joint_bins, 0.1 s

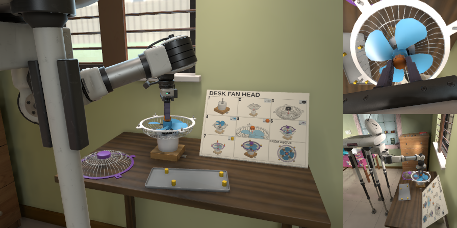R joints 67 108 -96 98 -73 82 95, 735 -156 943, -1 0 -100, 91 42 -1, 29. Torso joints 624. Base. Camera -284 -505 1234, 92 30 -26, 30 -95 -2

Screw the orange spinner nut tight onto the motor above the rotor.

127 132 125 128 130 125 169 1 128 128 128 128
